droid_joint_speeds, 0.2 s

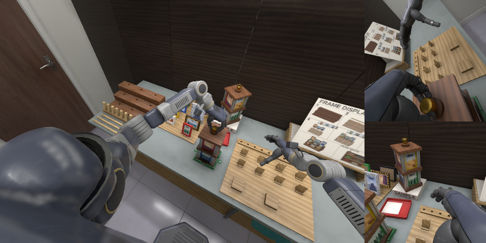R joints 51 60 -95 80 70 -32 38, 583 -118 287, -1 58 -81, 100 2 0, 96, tips 15 -31 112, 21 124 112, 4 125 113, -13 125 109, -29 120 90. L joints 28 58 -58 58 77 -77 -61, 584 126 303, 0 1 -100, -23 97 1, 22, tips 16 -30 124, 24 -66 125, 6 -67 125, -10 -42 56, -22 -41 51. Torso joints 815. Base. Head 30 48. Camera 101 38 874, 57 33 -75, 50 -87 0

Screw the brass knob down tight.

[0.01, 0.00, 0.00, 0.01, -0.01, 0.00, 0.01, 0.00, 0.000, 0.000, 0.000, 0.000, 0.000, 0.000, 0.000, 0.000, 0.000, 0.000, 0.000, 0.000, 0.000, 0.000, 0.000, -0.70, 0.55, 0.12, -1.41, 0.54, -0.90, -2.10, 0.93, 0.000, 0.000, 0.000, 0.000, 0.000, 0.000, 0.000, 0.000, 0.000, -0.005, -0.004, -0.003, 0.000, 0.000, 0.000, 0.000, 0.000, 0.000, 0.00, 0.00, 0.00]
